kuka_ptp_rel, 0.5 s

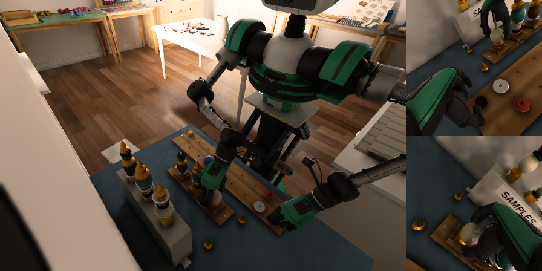R joints 58 6 -73 85 20 -80 65, 501 107 74, 0 1 -100, 99 13 0, 59, tips 15 8 125, 24 82 126, 6 82 125, -10 40 60, -22 41 54. L joints 64 93 -95 121 72 -18 23, 380 289 51, -4 -27 -96, -96 26 -4, 26, tips 16 -19 106, 16 -76 107, 6 -43 74, -10 -40 66, -22 -39 60. Torso joints 294. Base. Camera 797 381 702, -50 -56 -66, -75 66 1

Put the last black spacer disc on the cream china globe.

R: PTP_REL {A1 0.84, A2 4.82, A3 5.14, A4 9.53, A5 3.08, A6 -2.50, A7 3.03}
R: GRIP(57.0)
R: SET_thumb({thumb_x 0.0, thumb_y 1.3, thumb_z 0.0})
R: SET_index({index_x 0.0, index_y -0.7, index_z -0.9})
R: SET_ring({ring_x 0.1, ring_y -0.3, ring_z 2.8})
R: SET_little({little_x 0.0, little_y -0.5, little_z 2.5})
L: PTP_REL {A1 -0.04, A2 -0.13, A3 -0.07, A4 -0.05, A5 -0.36, A6 0.03, A7 0.33}
L: GRIP(26.0)
